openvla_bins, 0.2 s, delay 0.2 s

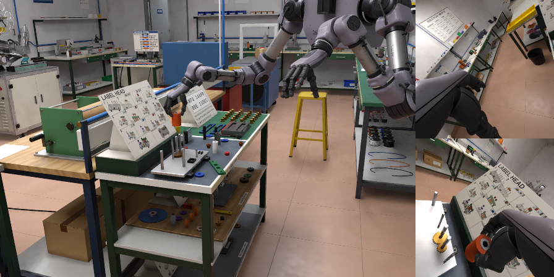R -145 -117 1779, 0 95 30, -95 9 -30, 36, tips 14 22 124, 23 73 125, 5 74 125, -12 42 56, -28 40 52. L 286 -136 1172, -1 100 9, 91 -3 42, 96, tips 15 12 123, 26 -105 124, 5 -106 125, -16 -106 122, -40 -102 103. Base. Camera 1424, -2 -95 -30

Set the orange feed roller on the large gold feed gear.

128 136 108 128 127 128 57 128 128 128 128 128 128 128 128 128 128 128 128 128 128 128 128 128 128 128 128 128 255 128 128 128 128 128 128 128 128 128 128 128 128 128 128 128 128 128 128
